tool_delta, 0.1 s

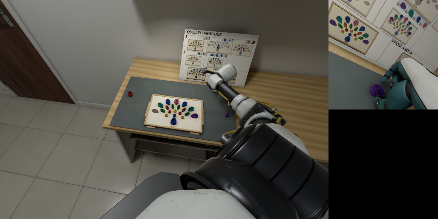R 315 660 665, 0 100 0, 34 0 94, 21, tips 15 21 124, 15 72 125, 7 44 74, -10 40 66, -21 39 59. Base. Head -40 52. Camera 700, 1 80 60, 100 -1 0

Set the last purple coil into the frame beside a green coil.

R500499510500500500501t500500500i500500500m500500500r500500500l500500500 B500500500
